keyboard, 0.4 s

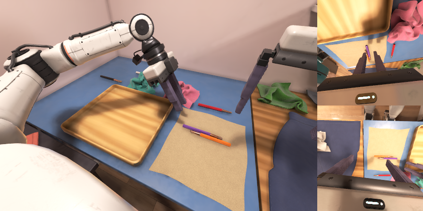R 251 210 190, 0 100 0, -85 0 53, 128. L 76 304 344, 47 86 -22, 44 -1 90, 28. Base. Head 32 42. Camera 397, 0 67 74, 100 0 0

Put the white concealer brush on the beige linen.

L> a42 r12 w64 i7 e3 j11 z3
